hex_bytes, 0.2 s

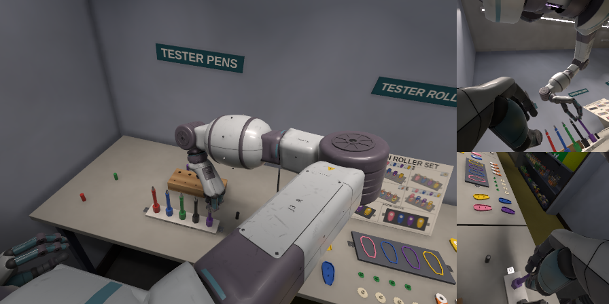R -12 614 518, -5 99 9, 53 10 -84, 5, tips 21 45 154, 34 71 155, 9 71 155. L -418 632 324, 74 26 62, -20 96 -17, 30, tips 22 -33 154, 30 -83 155, 6 -84 154. Base. Camera 1598, 5 60 80, 100 -8 0

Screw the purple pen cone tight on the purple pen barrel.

80F8037F9800834A15FF080C89A7DE7F78027EC8017CB7DF800800800800800800BFD800800800800800800800800800800800800
